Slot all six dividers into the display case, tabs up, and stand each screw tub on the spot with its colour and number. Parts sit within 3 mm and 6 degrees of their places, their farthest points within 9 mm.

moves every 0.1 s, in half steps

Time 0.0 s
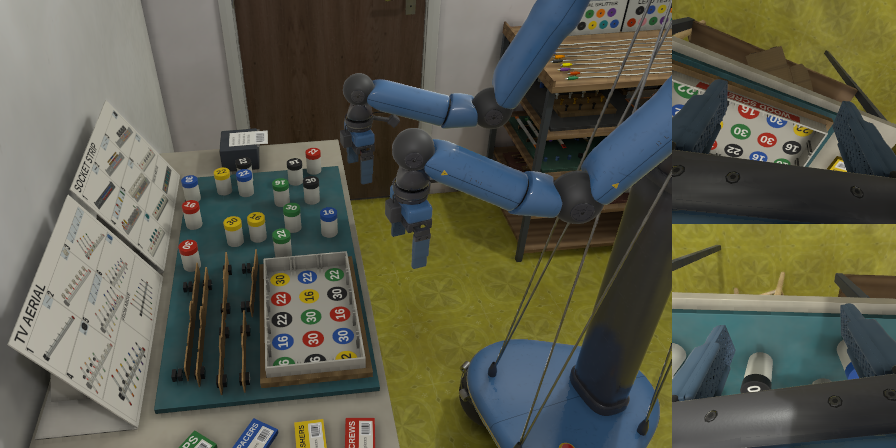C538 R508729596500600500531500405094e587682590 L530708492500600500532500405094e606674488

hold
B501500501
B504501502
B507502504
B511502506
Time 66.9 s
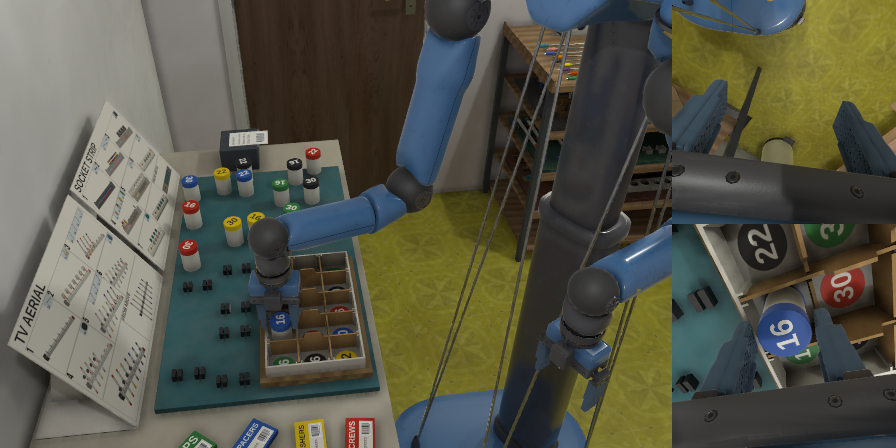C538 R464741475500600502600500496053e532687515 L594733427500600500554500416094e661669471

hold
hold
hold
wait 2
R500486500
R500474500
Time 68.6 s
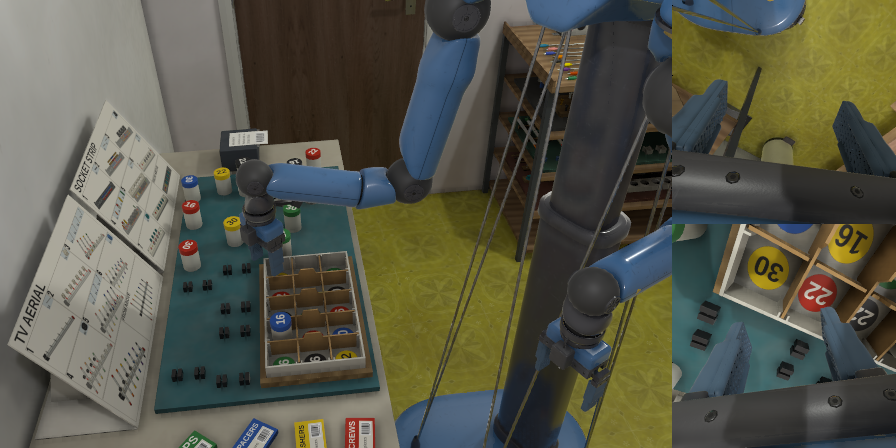C538 R453736518501600500563499422063e532688524 L594733427500600500554500416094e661669471

R470500622500570500500
R470500622502570500500
R470500622502570502500
R470500622502568502500
R471500610502562502500
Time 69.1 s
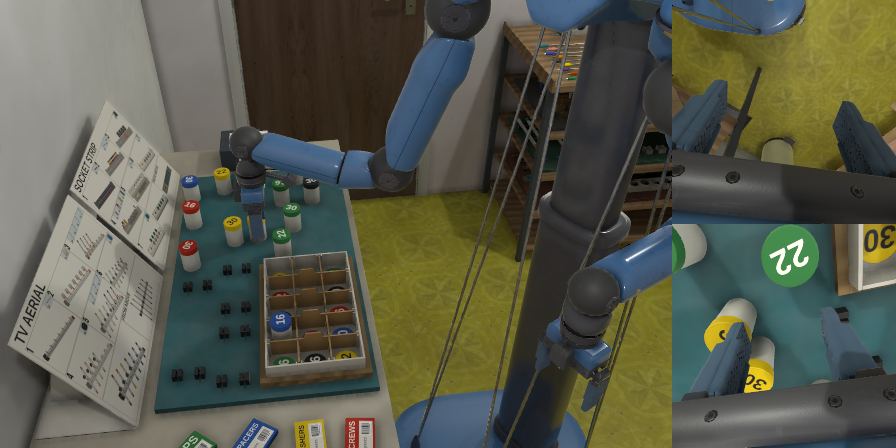C538 R445736551501600500502500400063e523685532 L594733427500600500554500416094e661669471

R476498593500552502500
R486498560500534500500
R492498530502518500500
hold
hold
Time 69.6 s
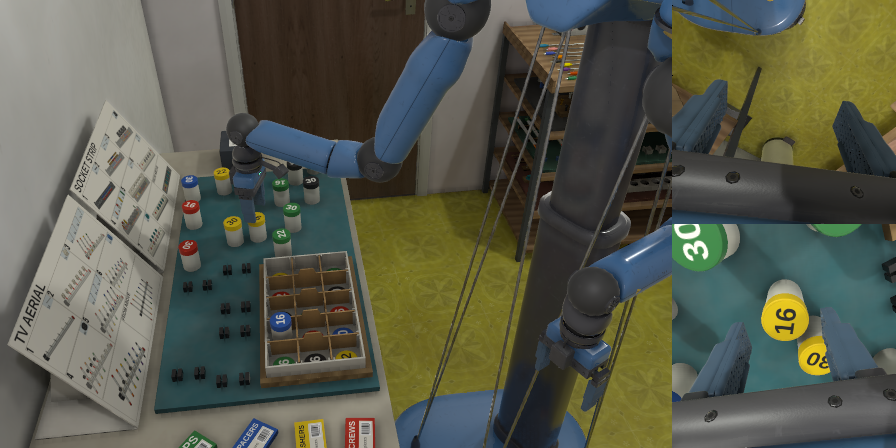C538 R442736563500600500479500402063e518683538 L594733427500600500554500416094e661669471

R500500498
R500500500
hold
hold
hold
R500502500
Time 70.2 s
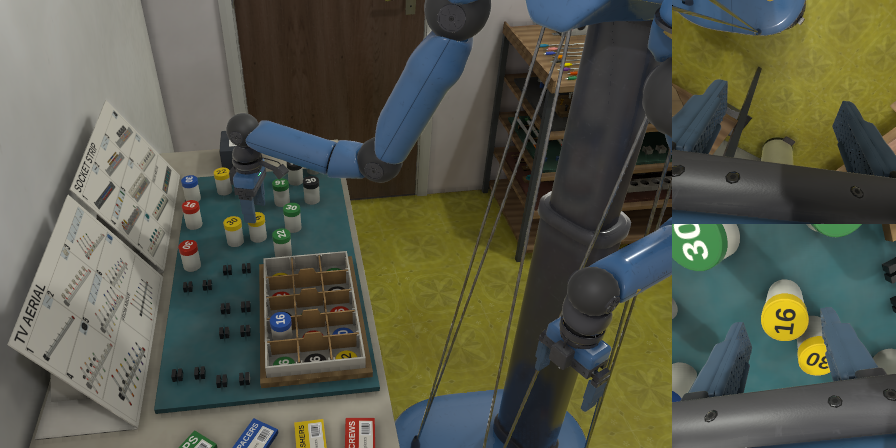C538 R442736563500600500479500402063e518683537 L594733427500600500554500416094e661669471

hold
hold
hold
R500508500
R500516498
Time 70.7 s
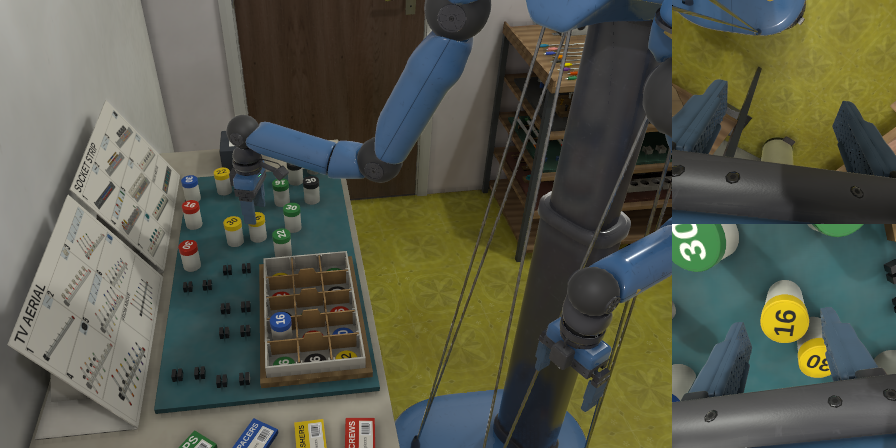C538 R442738563500600500479500402063e518683537 L595733427500600500554500416094e661669471

R502526498
R500530500
R500524500
R500514500500502500470
R500508500
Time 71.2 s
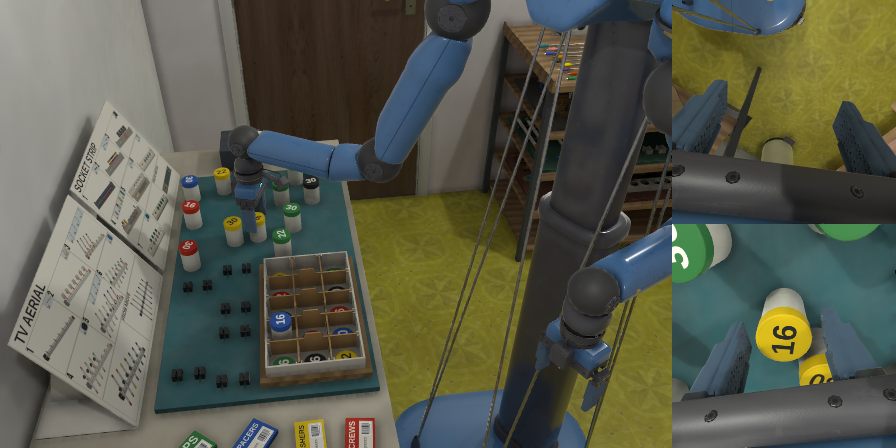C538 R442744563501600500478500402063e518683537 L594733427500600500554500416094e661669471

R500504500
hold
hold
hold
hold
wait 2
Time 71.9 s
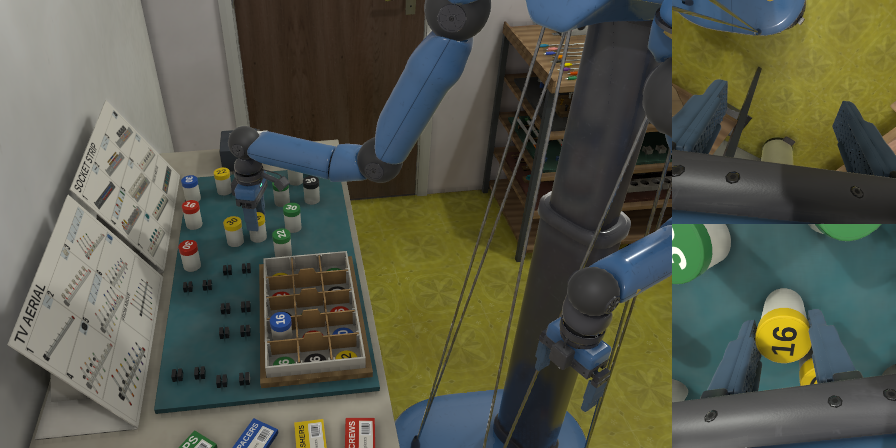C538 R442744563500600500478500402043e518683537 L594733427500600500554500416094e661669471

R500490500
R500474500500496500500
R500444500500488502500
R502420500500476500500
R503420495500458500500
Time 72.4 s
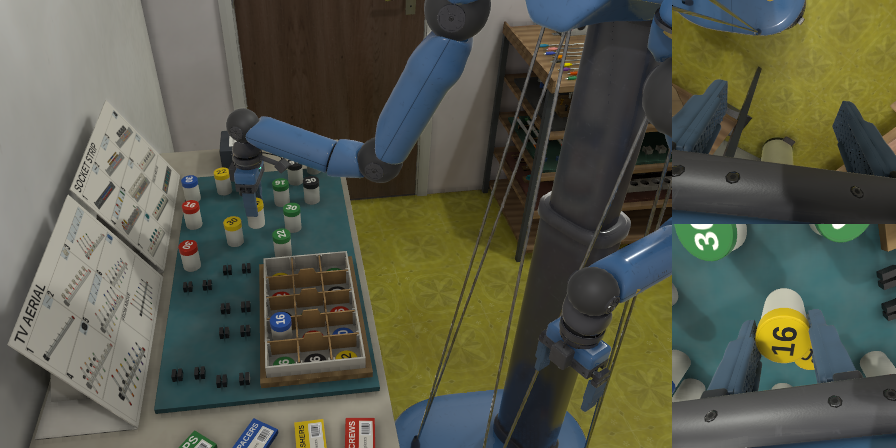C538 R442730563500600500492500400043e518683537 L594733427500600500554500416094e661669470

R507436486500442500500
R520466467500434498500
R531488451500430498500
R538498437500430500500
R545500428500430500500
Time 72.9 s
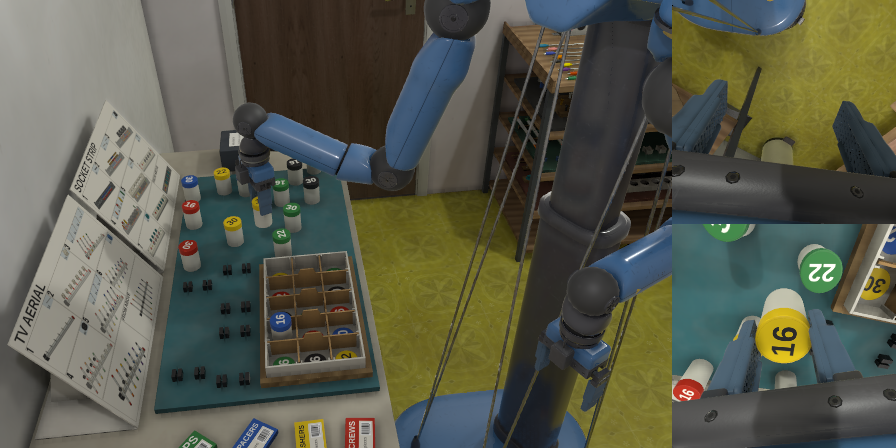C538 R450724550500600500554500416043e524685533 L594733427500600500554500416094e661669470

R548498425500430500500
R547498427500430498500
R547500427500430498500
R547500427498430500500
R544500426498430500500
